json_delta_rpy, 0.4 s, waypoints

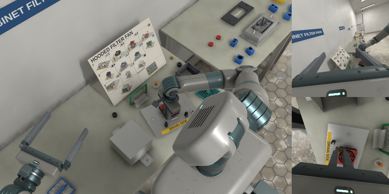R 397 -289 52, 0 0 -100, 96 -29 0, 17. L 478 154 478, 37 -93 -7, -93 -36 -9, 128. Camera 16 247 1273, 37 -37 -85, -72 -70 -1

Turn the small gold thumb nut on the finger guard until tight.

{"right": {"position": {"x": -0.5, "y": -0.5, "z": 0.3}, "rotation": {"roll": -0.1, "pitch": 0.1, "yaw": -39.7}, "grip": 0.10}, "left": {"position": {"x": 0.0, "y": -0.1, "z": 0.0}, "rotation": {"roll": 0.0, "pitch": 0.0, "yaw": 0.1}}}
